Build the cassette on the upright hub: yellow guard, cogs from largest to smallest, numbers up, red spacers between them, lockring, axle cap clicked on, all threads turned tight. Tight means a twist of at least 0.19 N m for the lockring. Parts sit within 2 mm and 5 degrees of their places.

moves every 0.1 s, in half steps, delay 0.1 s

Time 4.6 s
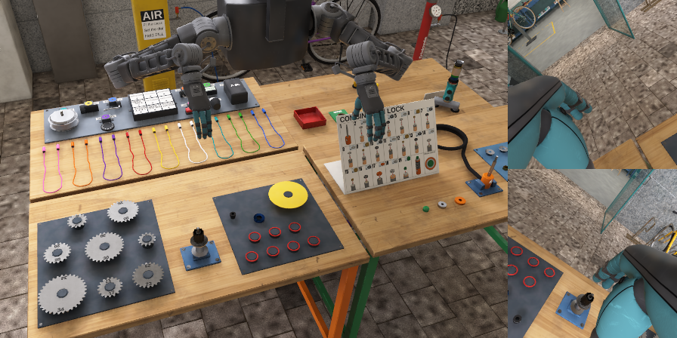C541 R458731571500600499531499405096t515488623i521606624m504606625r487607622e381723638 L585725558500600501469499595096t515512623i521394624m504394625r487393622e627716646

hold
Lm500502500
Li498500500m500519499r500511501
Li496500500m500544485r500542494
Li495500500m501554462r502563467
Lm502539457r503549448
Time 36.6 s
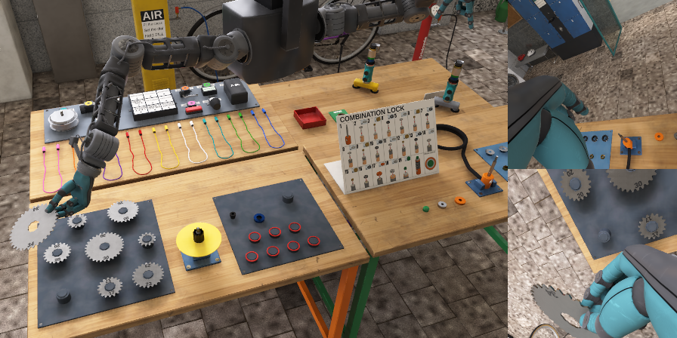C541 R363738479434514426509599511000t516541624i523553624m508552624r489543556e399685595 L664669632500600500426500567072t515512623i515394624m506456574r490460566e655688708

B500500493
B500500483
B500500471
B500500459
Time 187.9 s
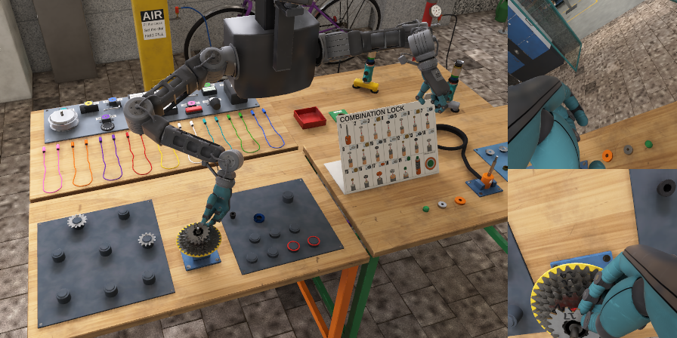C541 R460794521453532418519595526000t515541624i524553625m506553624r490543556e403737590 L648732596500600500445500584029t516483607i516423608m506457574r490460566e659713700

R501500503525500486500
R499496502532500483500
R500496500533498481500t501514494i498495498m499496498
R500496500531498480500t500505498i499498499m500498499
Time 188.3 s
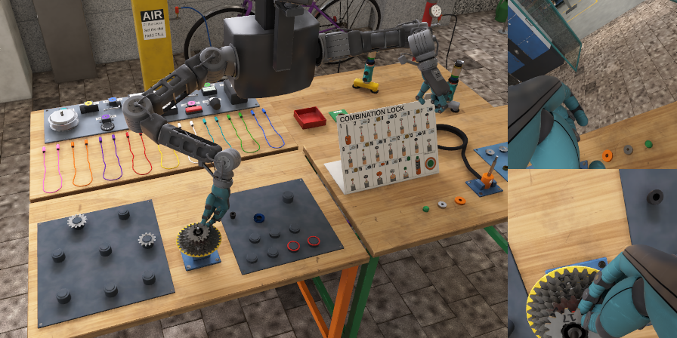C541 R460794521457550425527587542000t515541624i524553625m506554625r490543556e402735591 L648732596500600500445500584029t516483607i516423608m506457574r490460566e659713700

R499496497529500484500t500499500i500501500m500500499
R498492495530500486500t500497500i501503500m500502499
R497486492531500489500t500496500i501504500m500504500
R497488492529500488500m500503500
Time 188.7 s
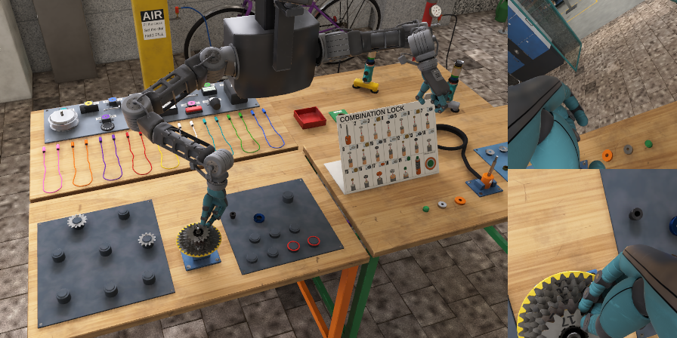C541 R460794521464569437536572559003t514538624i525556625m506556624r490543556e404734589 L648732596501600500445500584029t516483607i516423608m506457574r490460566e659713700

R499494497525500486500
R503498506524500485500t500499500r500500501
R505500512523500487500t500494500i499505500m500505500r500499503
R507508513524500485500t501493500i499506500m500506500r500499505
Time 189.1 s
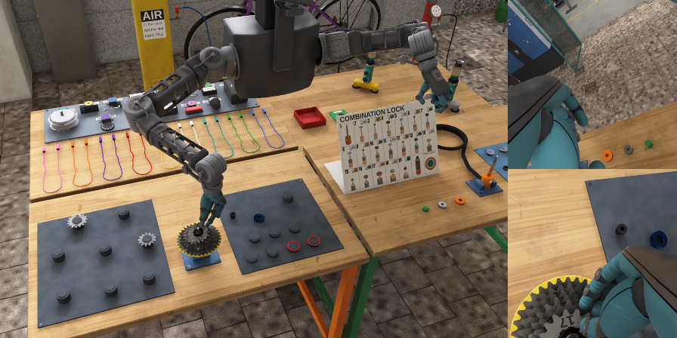C541 R460793522472583452542556571008t514536624i525559625m506559625r490543556e405735588 L648732596501600500445500584029t516483607i516423608m506457574r490460566e659713700

R506514510526500484500i499505500r500499505e513502489
R502514505525500486500t501497501m500502501r500499505
R500506500522500489500m500501501r500499505
R499488497513500493500i500501500r500499504
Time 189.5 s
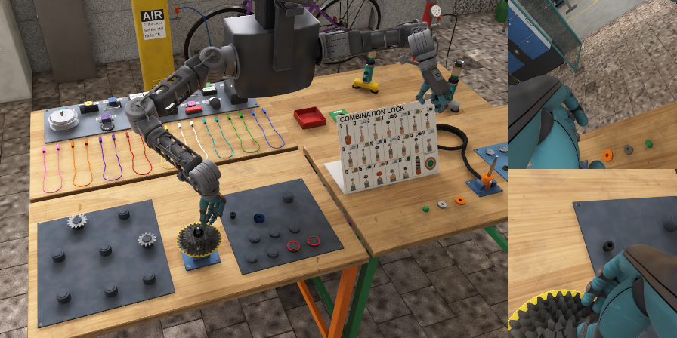C541 R461796524481592467547538580021t515529624i524564625m506565625r490541563e408735586 L648732596501600500445500584029t516483607i516423608m506457574r490460566e659713700

R501470498504504497500
R499456502497516501500
R500450504495530502500
R500446504492548503500
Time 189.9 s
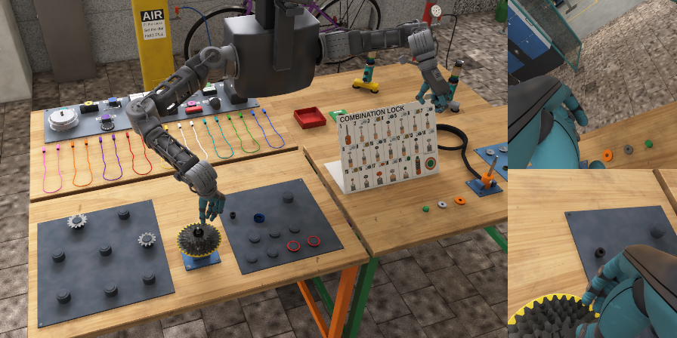C541 R461789524480594471553535577022t515528625i524565625m506565626r490540566e406733587 L648732596501600500445500584029t516483607i516423608m506457574r490460566e659713700

R502446505489562503500
R501444507488572505500
R501440507488576505500
R499438506488576505500
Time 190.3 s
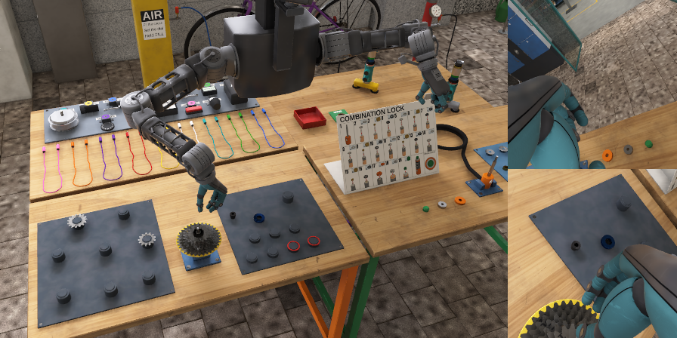C541 R461777526465591476580542543022t515528625i524565625m506565626r490540566e402729590 L648732596500600500445500584029t516483607i516423608m506457574r490460566e659713700

R499438506486576506500
R499440506486578506500
R499440506487578502500
R497438505487576495500e486478513
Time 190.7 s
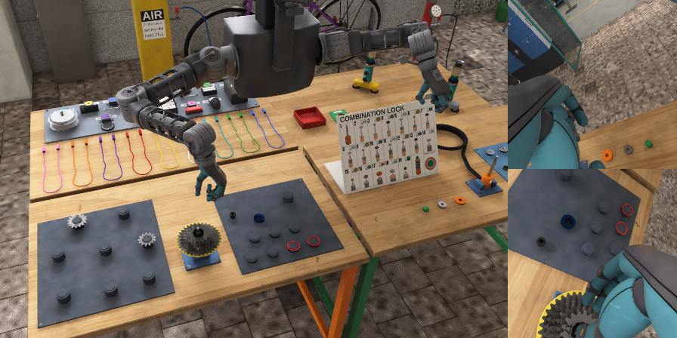C541 R460764528453588490588547491022t515528625i524565625m506565626r490540566e399726593 L648732596500600500445500584029t516483607i516423608m506457574r490460566e659713700

R495436506487574486500e479476523
R492436507484572478500e475476530
R492438507484572474500e471478537
R494438508483572473500
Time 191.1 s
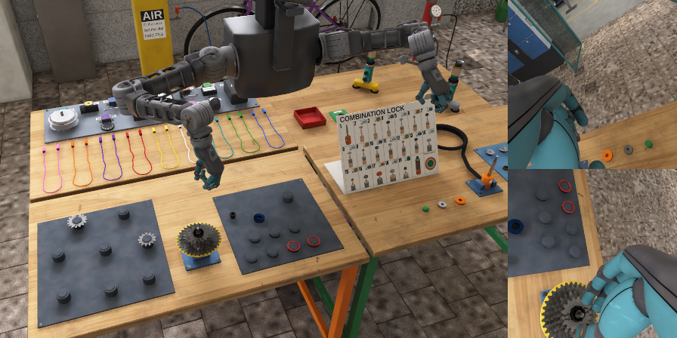C541 R459751529462592504575534442022t515528625i524565625m506565626r490540566e394721599 L648732596500600500445500584029t516483607i516423608m506457574r490460566e659713700

R493438510483572473500
R493438510483570473500
R491440509483568473500
R494446508485560476500
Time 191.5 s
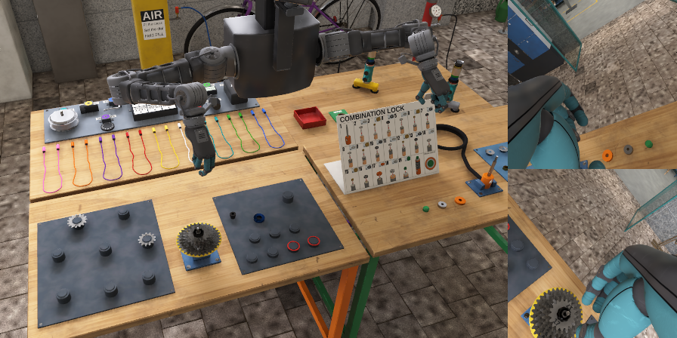C541 R459739531484599506541512409022t515528625i524565625m506565626r490540566e390717606 L648732596500600500445500584029t516483607i516423608m506457574r490460566e659713700

R495456509488550480500
R496468507492538485500
R495478504494526490500
R499488502497514494500
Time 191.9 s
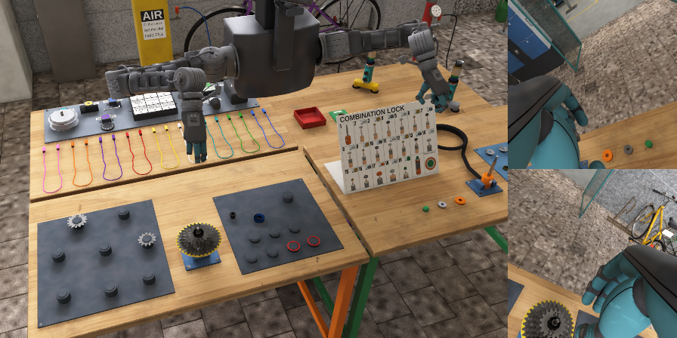C541 R458730533499600501509501400022t515528625i524565625m506565626r490540566e389716608 L648732596500600500445500584029t516483607i516423608m506457574r490460566e659713700

hold
hold
hold
B500500497
